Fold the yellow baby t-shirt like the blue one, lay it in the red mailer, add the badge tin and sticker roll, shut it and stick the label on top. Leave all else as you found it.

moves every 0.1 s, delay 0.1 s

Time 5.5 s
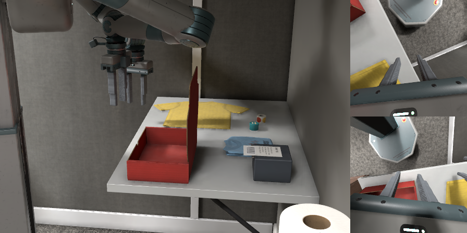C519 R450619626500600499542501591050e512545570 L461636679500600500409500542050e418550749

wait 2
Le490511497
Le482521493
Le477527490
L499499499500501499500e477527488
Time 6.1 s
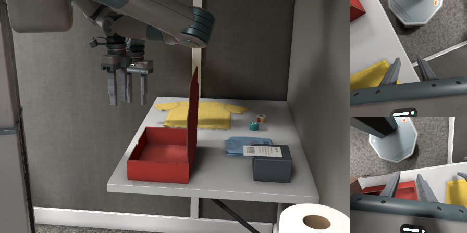C519 R450619626500600499542501591050e512545570 L461636679499600500409500542050e415553748

Le477527486
Le477528484
Le478529482
Le479529480
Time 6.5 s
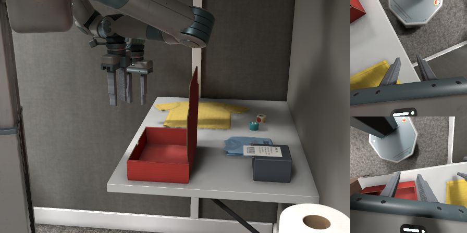C519 R450619626500600500542501591050e512545570 L461636679500600499409500542050e407563743

Le479530477
Le479529475
Le480530472
Le481530469
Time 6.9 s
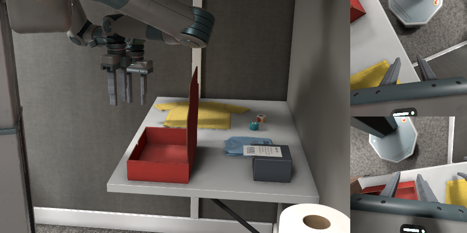C519 R450619626500600500542501591050e512545570 L461636679500600499409500542050e397575734

L500500499e482530467
Le483529464
Le485529462
L499499499e486528460
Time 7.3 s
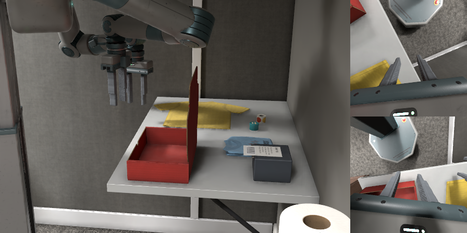C519 R450619626500600499542501591050e512545570 L462636679500600499409500542050e391583725

Le490522466
hold
hold
hold
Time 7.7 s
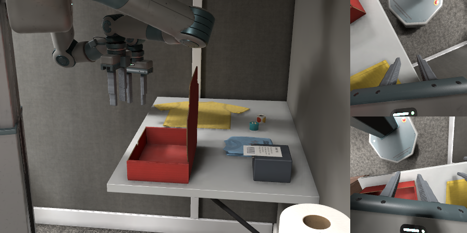C519 R450619626500600500542501591050e512545570 L461636679500600499409500542050e387591713

hold
B503501502
B510502507
B521504514
